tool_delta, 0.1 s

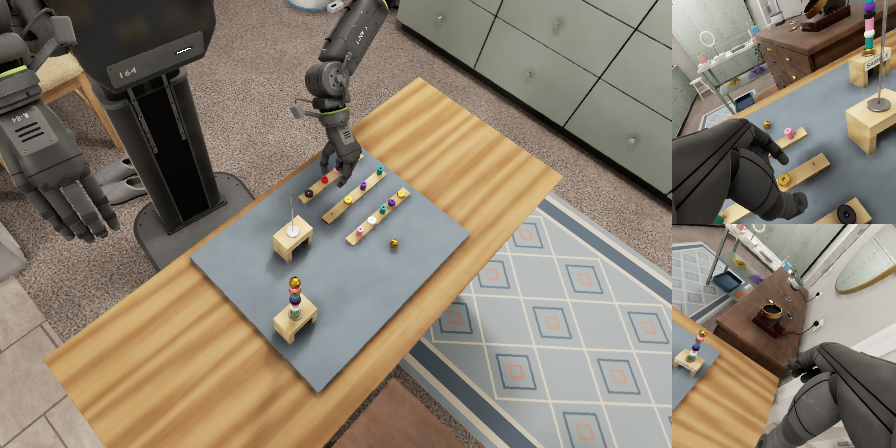R -247 444 282, 0 100 0, 61 0 -79, 81, tips 13 -10 103, 18 89 104, 3 90 105, -11 90 102, -24 88 86. L 49 796 575, -22 95 -21, -71 -1 70, 21, tips 13 -16 105, 13 -63 106, 5 -37 62, -9 -34 55, -18 -33 50. Base. Camera 892, 6 87 50, 100 -7 0

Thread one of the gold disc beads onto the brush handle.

R500500500 L500500502500500500496t500498499i500506499r500500500l500500500
